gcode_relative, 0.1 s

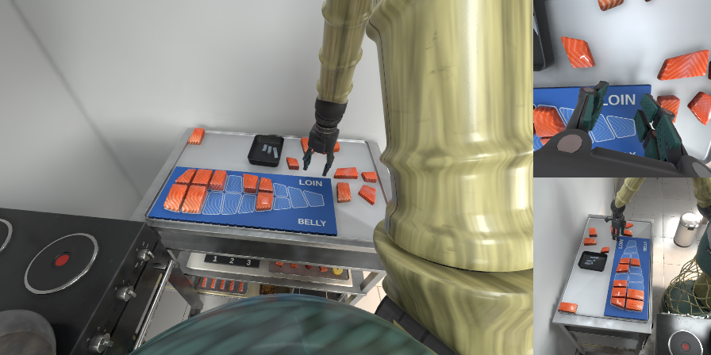R 579 -414 86, 1 0 -100, -74 -67 -1, 55. Base. Head -23 46. Camera 124 -32 617, 64 -27 -72, -39 -92 0

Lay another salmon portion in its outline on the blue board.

G91 G1 X-9.8 Y-26.3 Z0.0 A0.0 B0.0 C-8.7 S55.2
